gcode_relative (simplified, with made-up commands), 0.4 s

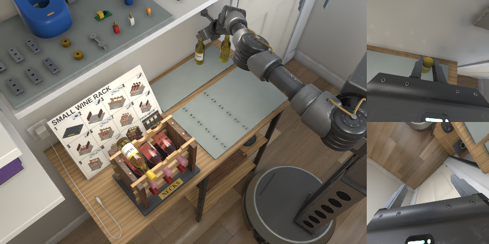R 431 -421 291, 0 0 -100, 68 74 0, 110. L 780 -43 193, 66 -13 -74, -19 -98 0, 24. Base. Camera 135 903 1216, 34 -42 -84, -78 -62 0

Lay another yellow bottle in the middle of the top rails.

T2 G91 G1 X-14.9 Y31.4 Z32.0 A-0.6 B-2.5 C0.0 S0.0
